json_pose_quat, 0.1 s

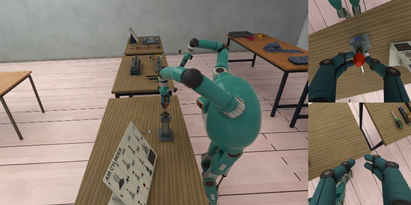R 326 -421 337, 41 -9 -91, -18 -98 1, 21, tips 0 -19 145, 12 19 146, -12 18 147. L 409 93 261, -4 -1 -100, 19 98 -2, 25, tips 0 22 146, 12 -20 146, -12 -20 147. Base. Camera 286 1203 940, 15 -85 -51, -99 -15 -3
{"right": {"position": [0.326, -0.421, 0.337], "rotation": [0.026, 0.973, -0.089, 0.213], "gripper": 0.021, "thumb": [0.000, -0.019, 0.145], "index": [0.012, 0.019, 0.146], "middle": [-0.012, 0.018, 0.147]}, "left": {"position": [0.409, 0.093, 0.261], "rotation": [0.019, -0.098, -0.995, 0.006], "gripper": 0.025, "thumb": [0.000, 0.022, 0.146], "index": [0.012, -0.020, 0.146], "middle": [-0.012, -0.020, 0.147]}, "base": [0.000, 0.000, 0.000]}

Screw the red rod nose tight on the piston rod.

{"right": {"position": [0.326, -0.421, 0.336]}, "left": {"gripper": 0.016, "thumb": [0.000, 0.016, 0.146], "index": [0.012, -0.015, 0.146], "middle": [-0.012, -0.015, 0.147]}}
